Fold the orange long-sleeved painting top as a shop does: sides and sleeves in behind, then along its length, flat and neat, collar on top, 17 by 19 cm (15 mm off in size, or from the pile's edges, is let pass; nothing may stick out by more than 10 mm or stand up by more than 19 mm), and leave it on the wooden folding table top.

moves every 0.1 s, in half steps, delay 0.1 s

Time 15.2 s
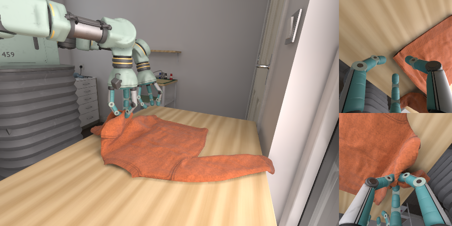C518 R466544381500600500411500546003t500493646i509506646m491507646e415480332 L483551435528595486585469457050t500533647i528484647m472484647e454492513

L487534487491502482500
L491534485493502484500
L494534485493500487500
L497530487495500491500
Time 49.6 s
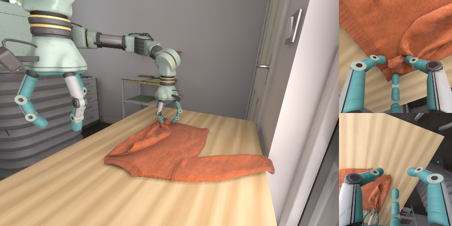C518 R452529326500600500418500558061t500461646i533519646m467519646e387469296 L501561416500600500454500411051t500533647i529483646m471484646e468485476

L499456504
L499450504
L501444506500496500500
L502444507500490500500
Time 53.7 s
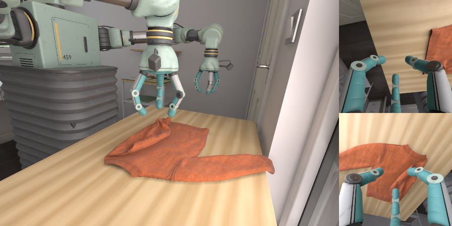C518 R496529350500600500415500553061t500461646i533519646m467519646e434470317 L547534446500600500497500400051t500533647i529483646m471484646e502471500

R497552500e505554504 L499550502e502554491
R497558500e505562504 L497558500e502562491
R497556500e505562504 L498556499e502562491
R497548500e505556504 L496548499e502556491
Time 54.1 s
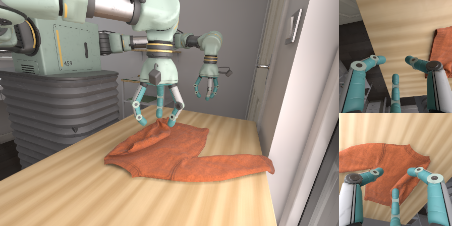C518 R496539350500600500415500553061t500461646i533519646m467519646e434479317 L547544446500600500497500400051t500533647i529483646m471484646e502480500

R497532500e505542504 L497532500e502542491
hold
hold
hold
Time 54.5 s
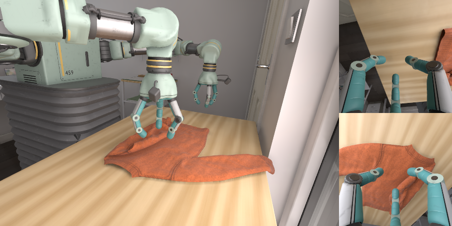C518 R496544350500600500415500552061t500461646i533519646m467519646e433484317 L547548446500600500497500400051t500533647i529483646m471484646e502485500

hold
hold
hold
Rt500490501i492495502m508495502
Ri493496503m507496503
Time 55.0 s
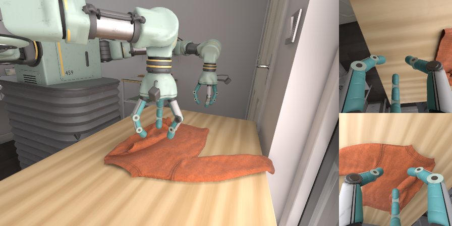C518 R496543350500600500415500553061t500461646i533519646m467519646e433484317 L547548446500600500497500400051t500533647i529483646m471484646e502485500

Rt500492500i493496502m507496502
Ri492495502m508496502
Ri491495500m509495500
Ri490494499m510494499
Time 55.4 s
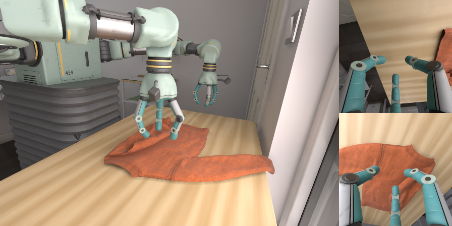C518 R496544350500600500415500553051t500452647i522513650m477513650e434484317 L547548446500600500497500400051t500533647i529483646m471484646e502485500

Ri488493498m512493498
Ri489494497m511493497
hold
hold
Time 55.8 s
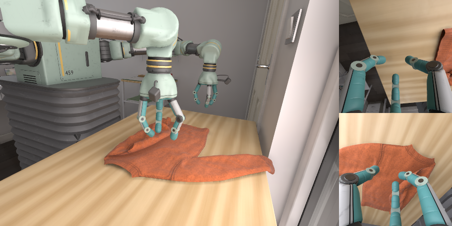C518 R496544350500600500415500553033t500451647i511507647m489506647e434484317 L547548446500600500497500400051t500533647i529483646m471484646e502485500

hold
Rm501500500
hold
hold
R499498502
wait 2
R507498501500502500500 L497496495500494500500
R517500498500504500500 L496496489500488500500
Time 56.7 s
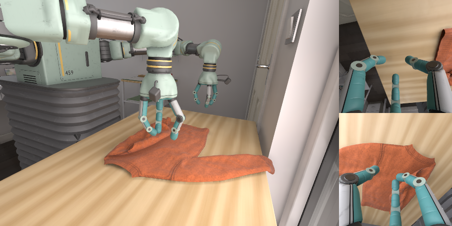C518 R496544350500600500415500553030t500452647i509505646m492505646e434484317 L547548446500600500497500400051t500533647i529483646m471484646e502485500

R530502498500506500500 L497494482500480500500
R535504498500508500500 L496494479500476500500
R541506497500510500500 L497492475500470500500
R544508497500510500500 L495492471500468500500
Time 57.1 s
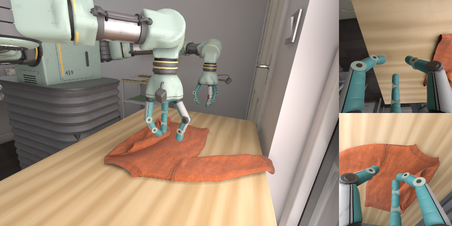C518 R501544350500600500417500556030t500452647i509505646m492505646e438485321 L547548443500600500509500400051t500533647i529483646m471484646e503485497

R548514495500512500500 L496490466500464500500
R549518496498512499500 L495490465500462500500
R548522495498514499500 L496490463500458500500
R545524495498514499500 L495490462500458500500
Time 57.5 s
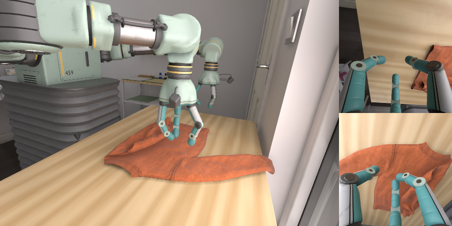C518 R510547349499600500421500561030t500452647i509505646m492505646e444487327 L547547437499600500530500405051t500533647i529483646m471484646e503485492

R542526493500514500500 L496490461501456498500
R538528495501512498500 L496490461501456498500
R535530495501510498500 L496490461501456498500
R531532497500508497500 L496490461500456500500
